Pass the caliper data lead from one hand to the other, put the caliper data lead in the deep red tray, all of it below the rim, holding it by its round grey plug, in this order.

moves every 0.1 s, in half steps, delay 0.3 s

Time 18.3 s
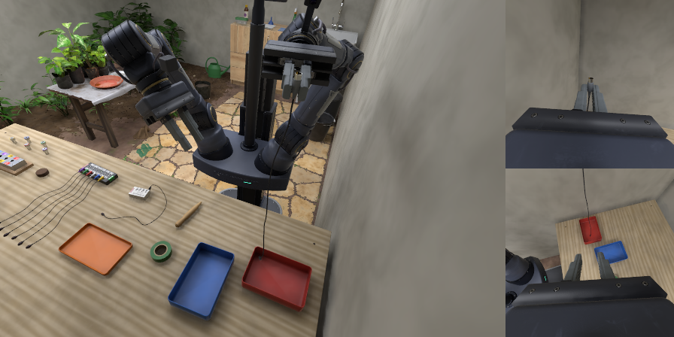C542 R472583361555577467449500414030e426560453 L516533326484505402401500516010e573555441

hold
hold
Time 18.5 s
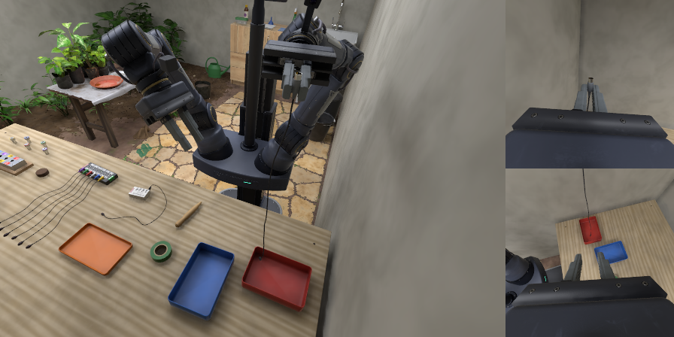C542 R472583361555577468449500414030e426560453 L516533326484505402401500516010e573555441

hold
hold
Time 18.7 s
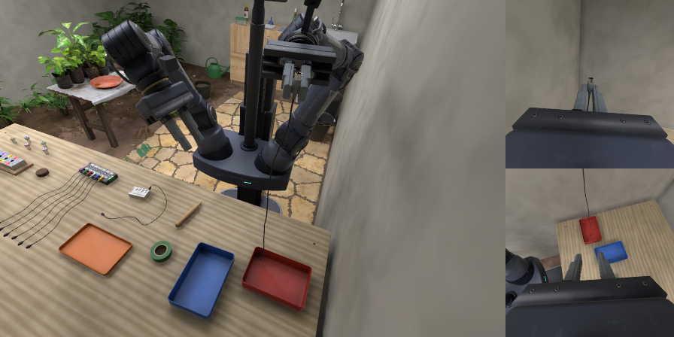C542 R472583361555577468449500414030e426560453 L516533326484505402401500516010e573555441

hold
hold
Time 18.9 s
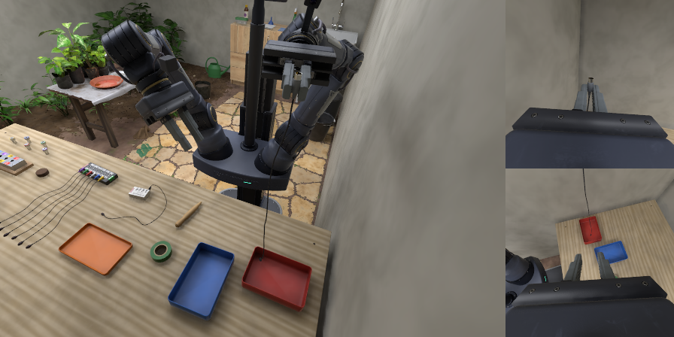C542 R472583361555577468449500414030e426560453 L516533326484505402401500516010e573555441

hold
hold
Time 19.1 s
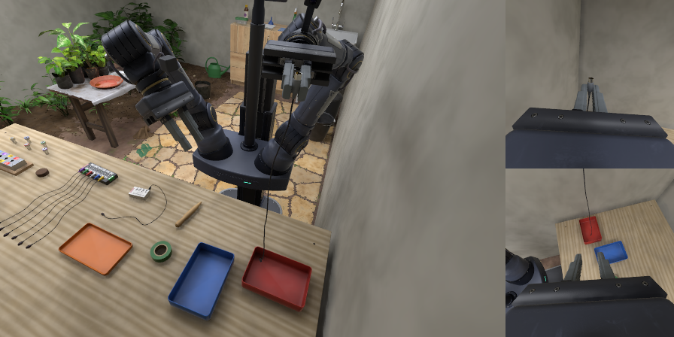C542 R472583361555577468449500414030e426560453 L516533326484505402401500516010e573555441

hold
hold
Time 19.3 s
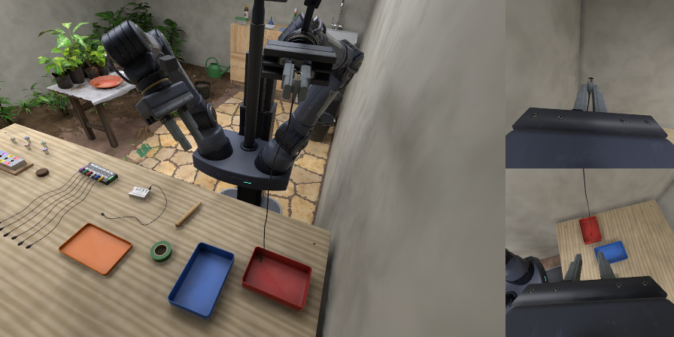C542 R472583361555577468449500414030e426560453 L516533326484505402401500516010e573555441

hold
hold
